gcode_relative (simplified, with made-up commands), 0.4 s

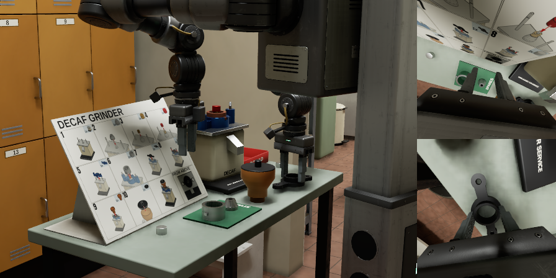R 336 -176 37, 0 0 -100, 100 3 0, 53. L 404 156 151, 0 0 -100, 42 -91 0, 39. Base. Camera -814 1095 510, 75 -62 -21, -64 -77 0

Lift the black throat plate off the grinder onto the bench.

T1 G91 G1 X0.4 Y-0.2 Z-11.9 A0.0 B0.0 C0.0 S47.4
